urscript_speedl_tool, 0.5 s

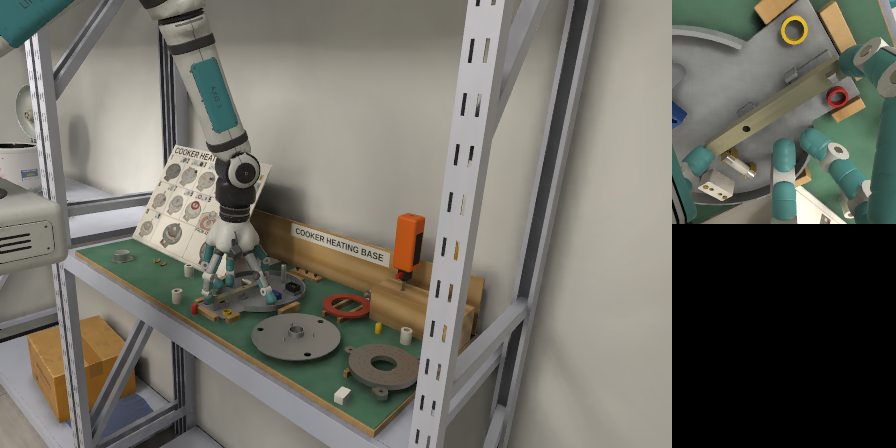R -199 396 864, -7 100 6, -77 -9 63, 91, tips 0 -126 122, 65 -18 147, 12 17 147, -9 12 147, -67 -20 147. Base. Camera 451, 2 28 96, 100 -6 0

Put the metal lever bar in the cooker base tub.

speedl(in_tool([0.000, -0.002, 0.014, 0.00, 0.00, 0.00]), a=5)
rq_move(108)
set_thumb([0.000, 0.000, 0.000])
set_index([0.000, 0.000, 0.000])
set_middle([0.000, 0.000, 0.000])
set_ring([0.000, 0.000, 0.000])
set_little([0.000, 0.000, 0.000])
set_base([0.000, 0.000, 0.000])
